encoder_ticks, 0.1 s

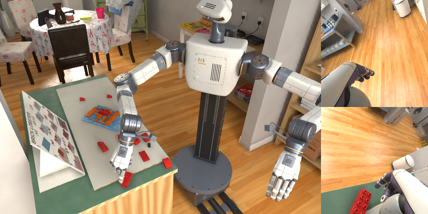R joints 74 26 -73 68 52 -71 31, 712 -166 66, -11 -14 -98, 98 14 -13, 52, tips 15 1 124, 15 93 125, 6 43 74, -10 40 66, -21 39 60. L joints 61 74 -59 102 72 -59 18, 566 395 126, 0 0 -100, -98 17 0, 96, tips 15 12 123, 21 -106 124, 4 -106 125, -13 -107 122, -28 -104 102. Torso joints 664. Base. Camera 1258 263 888, -73 -35 -58, -43 90 -1
2887,2344,1217,2820,2638,1241,2406,52,15,1,124,15,93,125,6,43,74,-10,40,66,-21,39,60,2737,2894,1380,3214,2870,1377,2257,96,15,12,123,21,-106,124,4,-106,125,-13,-107,122,-28,-104,102,664,0,0,2048

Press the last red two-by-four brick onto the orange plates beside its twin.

2883,2342,1217,2819,2634,1246,2409,52,14,0,124,15,92,125,6,43,74,-10,40,66,-21,39,60,2737,2895,1380,3214,2871,1378,2257,96,15,12,123,21,-106,124,4,-106,125,-13,-107,122,-28,-104,102,664,0,0,2048
